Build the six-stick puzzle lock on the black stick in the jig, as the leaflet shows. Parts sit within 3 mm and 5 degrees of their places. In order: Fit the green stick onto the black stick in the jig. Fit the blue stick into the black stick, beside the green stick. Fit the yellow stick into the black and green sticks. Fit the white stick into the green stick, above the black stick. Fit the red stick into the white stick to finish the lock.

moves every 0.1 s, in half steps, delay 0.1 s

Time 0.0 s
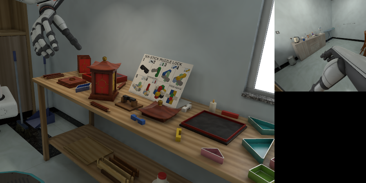C519 R436538483563573473469492405136t521485675i530648677m506649678r482650673l460647646e300486534

hold
R498502513500496500500
R496506533500488500500
R493510558502480498500
R490512575502476498500
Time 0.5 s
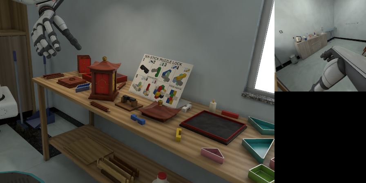C519 R435540490565572478477492403136t521485675i530648677m506649678r482650673l460647646e295487533

R490516587502472498500
R490518596504468499500
R491518600504466499500
R491518600504464499500
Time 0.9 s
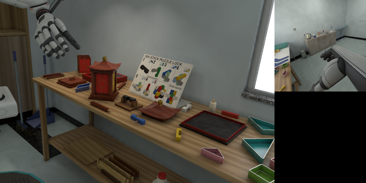C519 R433543512570571494499493400136t521484675i530648677m506649678r482650673l460647646e286490526

R491518600504464499500
R491518602504464499500
R493520601504464501500
R493520601504464501500
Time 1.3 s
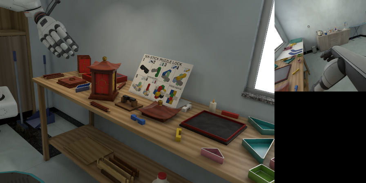C519 R432547534569571513524494403136t521484675i530648677m506649678r482650673l460647646e282493518

R493518601506464501500
R491520602506464501500
R493518601504464499500
R493518603504464499500
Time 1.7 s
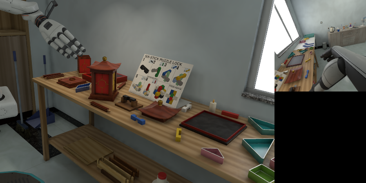C519 R430551557564570531547496412136t521484675i530649677m506649678r482650673l460647646e284494512

R493518603504464501500
R495520601504464501500
R495520601504464501500
R495518601506464501500
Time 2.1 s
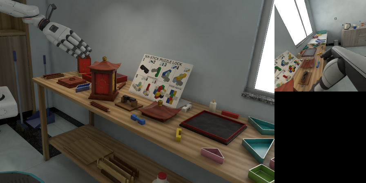C519 R428556581554570548568497427136t521484675i530649677m506649678r482650673l460647646e289492511

R495516593504468501500
R496514576504474501500
R497510558504478501500
R500506541502484502500
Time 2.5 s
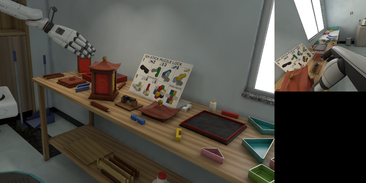C519 R427559599542569559581500442136t521484675i530649677m506649678r482650673l460647646e295489514

R501502524502490500500
hold
hold
hold
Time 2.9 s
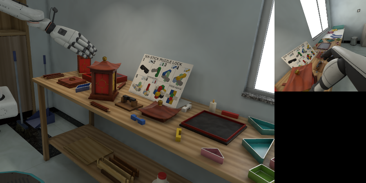C519 R427559602540568561584500446136t521484675i530649677m506649678r482650673l460647646e296489514

hold
hold
Ri498500500m500488500r500497501
Ri496500500m500458491r500465500l501486506
Ri493500500m501427462r501423476l505444506
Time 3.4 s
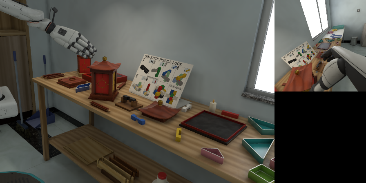C519 R427559602540568561584500446133t521485675i528648677m506630676r482638674l460643648e296489514

Ri494500499m503434439r503419439l510414476
Rm504462443r503451432l509431438
Rm502488468r502486454l505469440
Rm500497488r501498483l500498466
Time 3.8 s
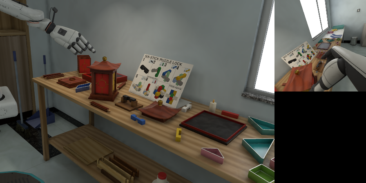C519 R427559602540568561584500445097t521484675i522643678m509562609r485557603l470553596e296489514

Rl501501493
Rr500500497l501500497
Rr500500497l501500497 B502505500
Rr500500497l500500498 B504512500
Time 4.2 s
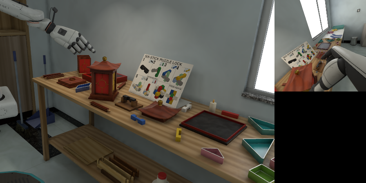C519 R427559602540568561584500446096t521484675i522643678m509562606r486556597l470554586e296489515

Rr500500498l500501499 B507521500
Rr500501498l500501499 B510529500
B512537500
B514543500
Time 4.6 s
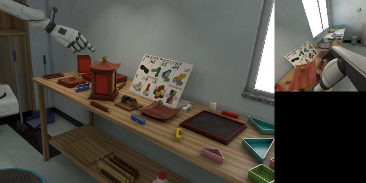C519 R423559614540568562584500446097t521484675i522643678m509562606r486557594l470556585e292489527

B516549500
B519554500
B520559500
B520562500
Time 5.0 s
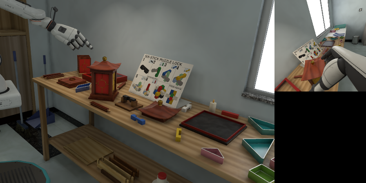C519 R416559638540568561584500446097t521484675i522643678m509562606r486557594l470556585e286489551

B521564500
B522565500
B522566501
B522565501
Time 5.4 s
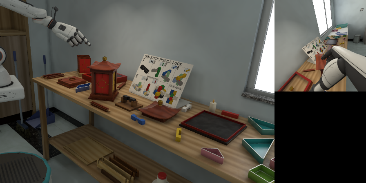C519 R408559667540568561584500446097t521484675i522643678m509562606r486557594l470556585e277489580

B521563500
B520560500
B519556500
B518553500
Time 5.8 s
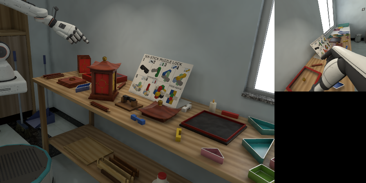C519 R400559695540568561584500446097t521484675i522643678m509562606r486557594l470556585e270489607

B516547500
B513539500
B511532500
B508525500
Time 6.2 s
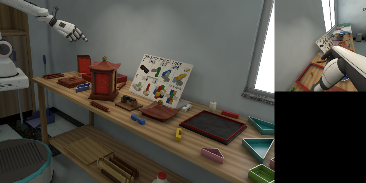C519 R395559713540568561584500446097t521484675i522643678m509562606r486557594l470556585e264489625

B506518500
B503509500
hold
hold
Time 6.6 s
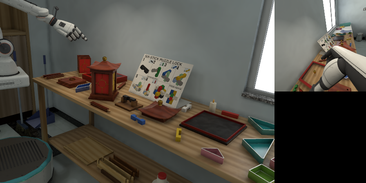C519 R393559718540568561584500445097t521484675i522643678m509562606r486557594l470556585e263489630

hold
hold
hold
hold
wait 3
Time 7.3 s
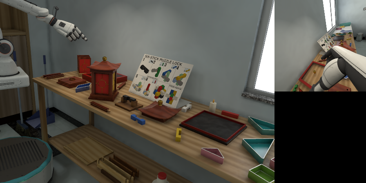C519 R393559718540568561584500446097t521484675i522643678m509562606r486557594l470556585e263489630

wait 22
R510506518496498503500t500506501i499500500
R518514541491496504500t500512501i499495500
R528522562487496507500t500515501i500491500
R533528575483494509500t500504501i500496501
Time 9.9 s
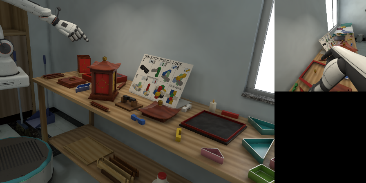C519 R397562726536573558585499448081t522497677i521636679m509562606r486557594l470556585e272486636

R537530585482492510500t500516502i501485502m500500497r500501497l500500498
R538532592482492510500t500504500i500498499m500500499r500500499l501500500
R538532592482492510500t500499499i500503498m500500501l500500501
R540534592482492510500t500495498i500505498r500500501l500500501
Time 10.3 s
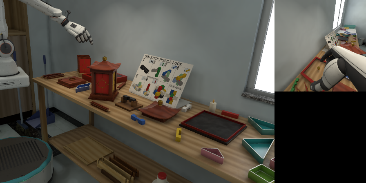C519 R405570745527584548588499453072t522503677i521632679m509562605r486557593l470556584e291484655

R540532592482492510500t500509500i500491501m500500499r500500499l500500499
R540532592482490510500t501526500i501474501m500499495r500500496l501500496
R541532594482490510500t500498500i500501500m501500500r500500501l501500500
R540532592481492508500m500500502l500500502
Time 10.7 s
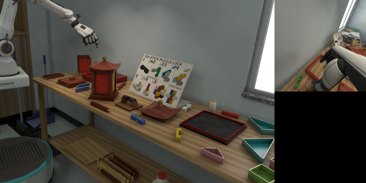C519 R413579765516592535591500458051t522517677i522617679m509561603r486557591l470556582e308491676

R538532590483492507500
R537532589483492507500
R536542581485492507500
R532550573485494507500
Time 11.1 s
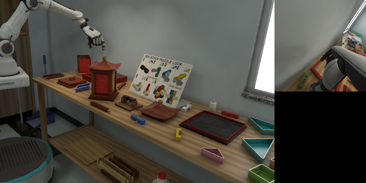C519 R421587784507597522593501464073t522502677i522630678m509562605r486557594l470556585e321506696

R525566558487494507500
R518584541487496505500
R510596520491498504500
R505600507492498502500
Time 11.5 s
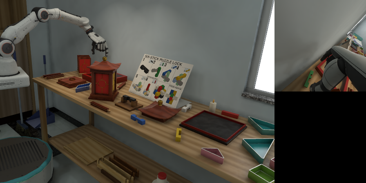C519 R424606793501599511594503466073t522502677i522630678m509562605r486557594l470556585e330525710

R502590500494500501500
R500574500496500501500
R500556498496500501500
R500540498
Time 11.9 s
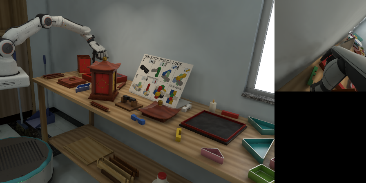C519 R425623793500600506594502466073t522502677i522630678m509562605r486557594l470556585e333534714

R500518498500500500500
hold
hold
hold
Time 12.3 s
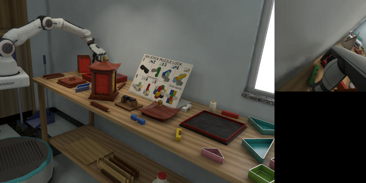C519 R425626793500600506594502466073t522502677i522630678m509562605r486557594l470556585e333535715

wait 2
R501496496
hold
R499496496
hold
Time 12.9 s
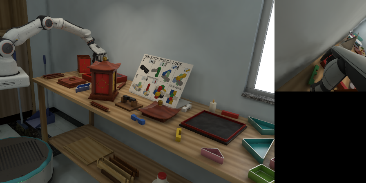C519 R425626793500600506594502466073t522502677i522630678m509562605r486557594l470556585e333535715

hold
R498508498494498501500
R494520499488498502500
R494534501489500504500
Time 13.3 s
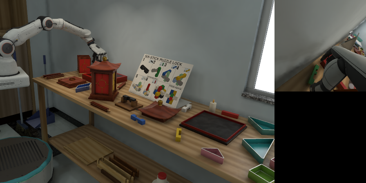C519 R424628793499600501594502467073t522502677i522631678m509562605r486557594l470556585e333539716

R496540501491500504500
R497538496
R497532496
R500522498
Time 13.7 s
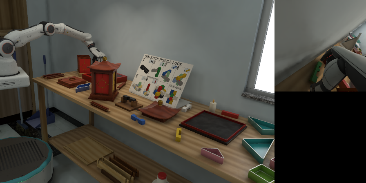C519 R424636793497600497594502467073t522502677i522630678m509562605r486557594l470556585e334547719

R500516498
R499508496
hold
hold
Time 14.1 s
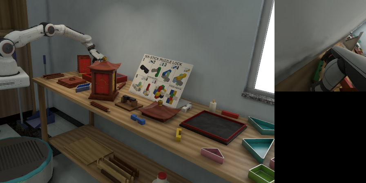C519 R424639793497600497594502467073t522502677i522630678m509562605r486557594l470556585e335548719

hold
R500498498t500503500i500499500
Rt500508500i500494500
Rt500511500i500490500
Rt500505500i500491500
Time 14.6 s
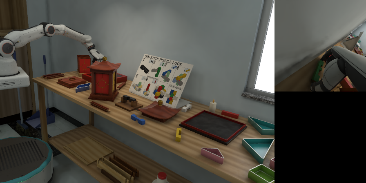C519 R424639793497600497594502467063t522509677i522625678m509562605r486557594l470556585e335548719

Rt500499500i500502500
Rt500514500i500488500m500500498r500500498l501500498
Rt501531498i502472498m500500495r500500496l501500496
Rt502543494i503459494r500500496
R500496498m500500495r500500496l501501496
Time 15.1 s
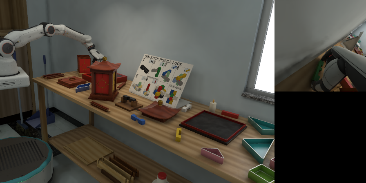C519 R424639793497600497594502467059t521512677i521622678m509562602r486557591l470556582e335548719

R500486498t503543493i504457493m500500496r500500496l501501496
R499476496t503541494i504459494m501500496r500500496
R499464496t502538495i503462495m501500496r500501496l500501497
R500458498t502536495i502464495m500500496r500501496l500501497
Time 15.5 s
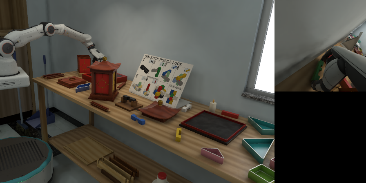C519 R424636793497600497594502467058t521512677i522622678m509562596r486557586l470557578e334545719

R500456498t502534496i502466496m500500496r499501496l500501497
R499464496t502532496i503468497m500501496r499501497l500501497
R499476496t502531496i503469497m500501497r499501497
Rt502530496i502470497m500502498r500502498l500501498
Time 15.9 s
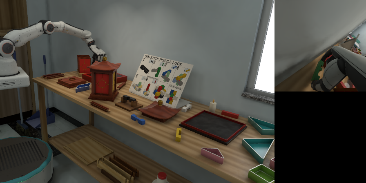C519 R424628793497600497594502467059t522512677i522622678m509562591r486558582l469558574e334543718

Rm500501498
Rt502530497m500501499r500502499
R500494498t502529497i502472497r499502499
R499474496504500499500t501528498i502473498
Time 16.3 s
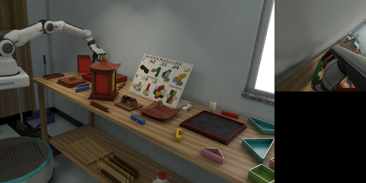C519 R424628793497600497594502467060t522512677i521622678m509564589r486560580l469559572e334543718

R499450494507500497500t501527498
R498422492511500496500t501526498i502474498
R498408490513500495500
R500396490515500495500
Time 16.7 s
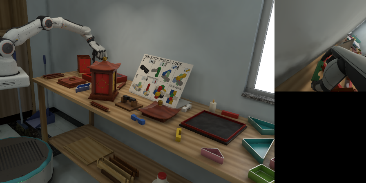C519 R424616793499600504594502467060t522512677i522622678m509564589r485561579l469559572e331529713

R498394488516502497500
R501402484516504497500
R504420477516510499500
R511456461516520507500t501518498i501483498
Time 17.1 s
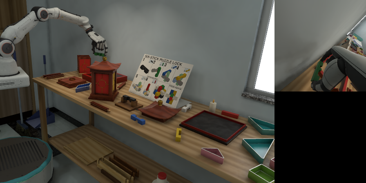C519 R424594791503599516594503465031t522531676i523602677m509564589r485561579l469559572e327516704

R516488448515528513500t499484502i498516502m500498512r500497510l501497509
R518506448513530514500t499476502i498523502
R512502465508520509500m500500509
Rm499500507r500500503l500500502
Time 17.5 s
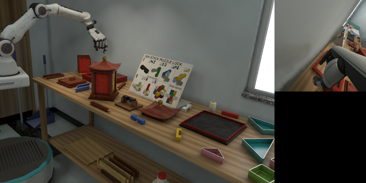C519 R427591782499596526584515448049t522518677i521615678m509562600r486558589l469556580e329514700

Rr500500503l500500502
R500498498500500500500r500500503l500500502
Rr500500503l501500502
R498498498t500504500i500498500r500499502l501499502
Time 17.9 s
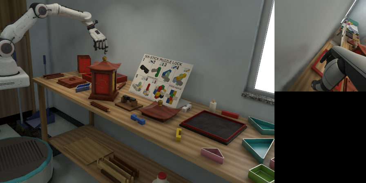C519 R427591781499596527584515447056t522513677i521619678m508562606r486558592l469556583e329514700

R488498511500494498500t500509500i500492500
R476500523499486496500t500512500i500488500
R464500537497478494500t500511500i500488500
R457500549497472493500t500510500i500489500
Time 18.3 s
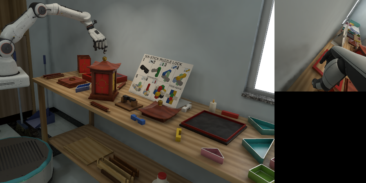C519 R424592785499597526587514453041t522523677i521609678m508562606r486557594l470555585e327513701

R448500557497468493500t500508500i500494500
R444502560497466493500t500502500i500496500
R445502562497466493500t500500499i500497500
R443502564497466493500t500508498i501489498m500500497r500501498l500501498
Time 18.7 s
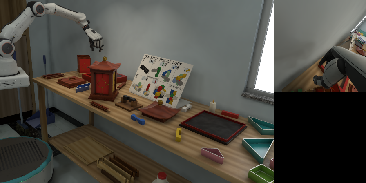C519 R413592798498598522597507476029t522531677i522602678m508562605r486557594l470555585e322512703

R443502562498466492500t500502500i500497500m501500500r500501500l501500500
R443504562498466492500t500507499i500493498m500500498r500500498l501500498
R445506562498466492500t500497501i499505501m500500502r500500501l500500501
R447516561497466493500l500500501
